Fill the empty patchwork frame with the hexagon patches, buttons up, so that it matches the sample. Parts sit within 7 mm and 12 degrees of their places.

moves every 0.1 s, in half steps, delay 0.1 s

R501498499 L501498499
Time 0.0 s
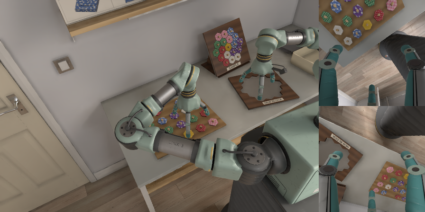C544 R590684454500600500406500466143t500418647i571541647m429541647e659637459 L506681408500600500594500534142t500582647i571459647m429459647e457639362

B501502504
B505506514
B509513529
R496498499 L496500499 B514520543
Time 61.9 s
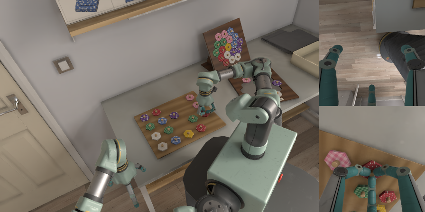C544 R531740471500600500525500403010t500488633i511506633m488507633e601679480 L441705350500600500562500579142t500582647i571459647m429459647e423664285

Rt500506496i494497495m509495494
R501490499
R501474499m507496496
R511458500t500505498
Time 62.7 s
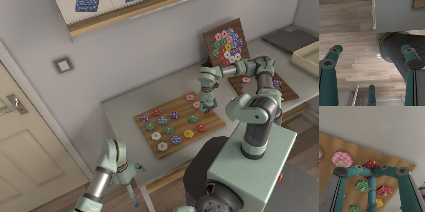C544 R535732472500600500525500403008t500488632i510506632m490506632e605675479 L441705350500600500562500579142t500582647i571459647m429459647e423664285

R633484530500506500500
R642492533
R645496533501504499500
R645498533501504499500
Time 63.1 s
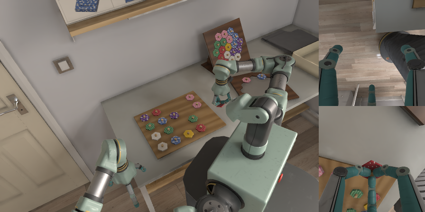C544 R555729477499600500523500403008t500488632i510506632m490506632e626672470 L441705350500600500562500579142t500582647i571459647m429459647e423664285

R645498533500506497500
R645498533e591484413
R647496533500504500500e581490412
R645500533500504500500
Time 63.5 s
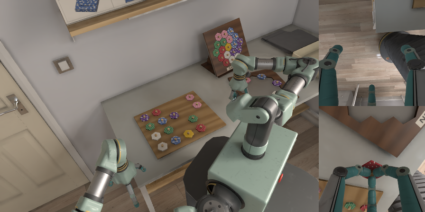C544 R580729483500600500520500402008t500488632i510506632m490506632e644669455 L441705350500600500562500579142t500582647i571459647m429459647e423664285

R639504530500506500500
R625514527
R606520523501504499500
R581524518
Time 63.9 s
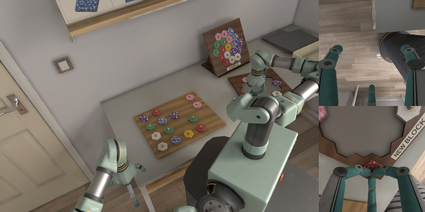C544 R603730489499600499518499402008t500488632i510506632m490506632e655667442 L441705350500600500562500579142t500582647i571459647m429459647e423664285

R554522511
R531514505
hold
hold
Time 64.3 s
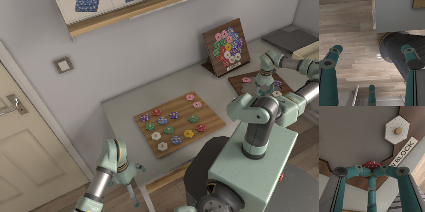C544 R614734492500600500517500401008t500488632i510506632m490506632e658667437 L441705351500600500562500579142t500582647i571459647m429459647e423664285

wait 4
R499496496
hold
hold
hold
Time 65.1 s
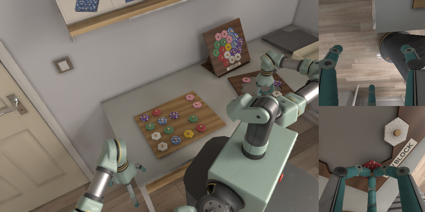C544 R615734492500600500517500401008t500488632i510506632m490506632e658666437 L441705351500600500562500579142t500582647i571459647m429459647e423664285

R497504497500504500500
R497510497
R497516497500504500500t500504497m506495496e499514504
R500518497
R500516497
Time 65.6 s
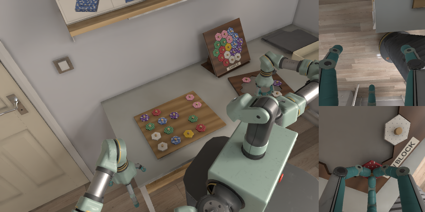C544 R614736491500600500515500401008t500488632i510506632m490506632e658667437 L441705351500600500562500579142t500582647i571459647m429459647e423664285

R500514497
R499510496
R499508493
R499504490
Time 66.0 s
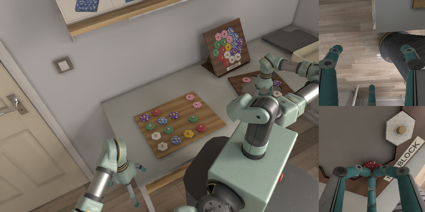C544 R614739491500600500514500401008t500488632i510506632m489506632e658669437 L441705351500600500562500579142t500582647i571459647m429459647e423664285

hold
R499498493
hold
R499498496t500505496m506495495
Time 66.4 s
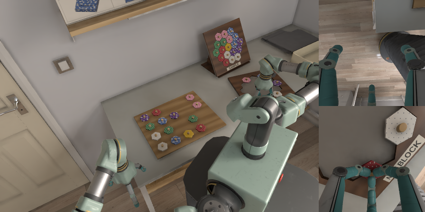C544 R614740490500600500515500401008t500488632i510505632m490505632e658669437 L441705351500600500562500579142t500582647i571459647m429459647e423664285

Rt500506496i492496495m507495495
Rt500507496i491496494m508495494
Rt500508495i491496493m509494493
Rt500504498i495498497m504497497
Rt500499500i499500500m500499500
Rt500498500i501501500m499501500
Rt500497500i503502500m497501500
Rt500497500i503502500m496502500
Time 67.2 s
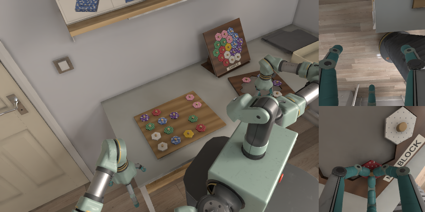C544 R614740490500600500515500401010t500486632i511506632m489506632e658669437 L441705351500600500562500579142t500582647i571459647m429459647e423664285

Rt500495500i505503500m495503500
Rm496503500
hold
Ri501501501
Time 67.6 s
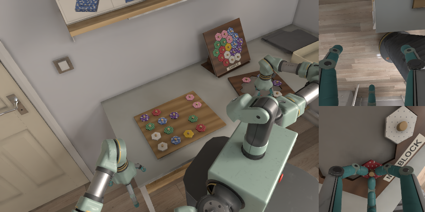C544 R614740490500600500515500401021t500481632i516508632m484508632e658669437 L441705351500600500562500579142t500582647i571459647m429459647e423664285

Ri501501501
Rt500500501
R500494497
R500492497
R500490497
R501486499
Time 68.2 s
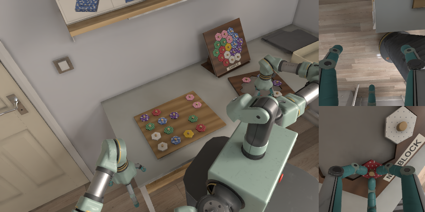C544 R614740490500600500515500401023t500480633i517510633m483509632e658669437 L441705351500600500562500579142t500582647i571459647m429459647e423664285

R501476499
R490464496500502500500
R472450489500504500500
R440448481500508500500
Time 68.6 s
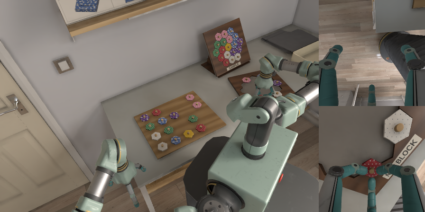C544 R614737490500600500514500401023t500481633i517510633m483509632e658668437 L441705351500600500562500579142t500582647i571459647m429459647e423664285

R408454471500512500500e476508541
R381470464500514500500
R363482460500516500500
R353492459500518500500
